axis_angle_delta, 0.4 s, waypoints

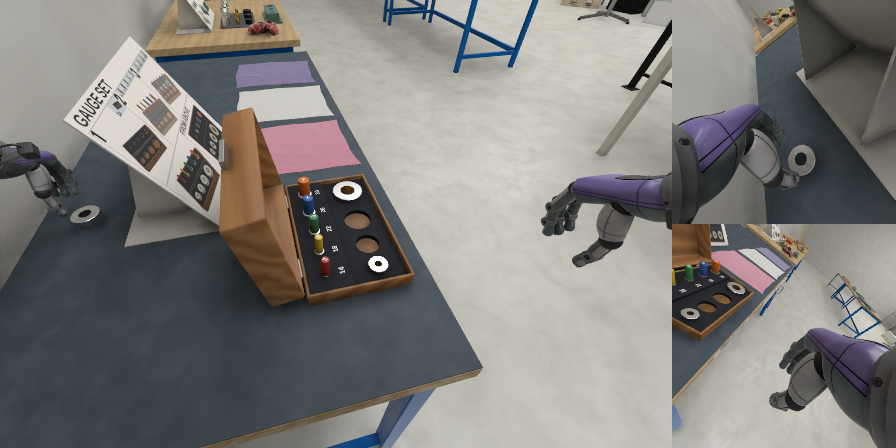R 456 -325 964, 0 0 -100, 99 17 0, 41, tips 15 19 125, 21 75 125, 4 74 126, -12 75 122. L 632 537 889, 0 0 -100, -95 -32 0, 47, tips 15 -16 124, 21 -78 125, 4 -78 125, -12 -78 122. Base. Head 0 46. Camera 175 0 1288, 70 0 -72, 0 -100 0

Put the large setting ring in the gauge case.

right position: 0.0 0.0 0.0; gripper: 4.1; thumb: 0.0 0.0 0.0; middle: 0.0 0.0 0.0; ring: 0.0 0.0 0.0
left position: 0.2 -0.3 -0.7; rotation: -0.04 -0.02 -1.00 0.2; gripper: 7.1; thumb: 0.0 1.2 0.0; index: 0.0 -1.2 0.0; middle: 0.0 -1.2 0.0; ring: 0.0 -1.3 0.0
base: 0.0 0.0 0.0
head: 0.0 -0.1
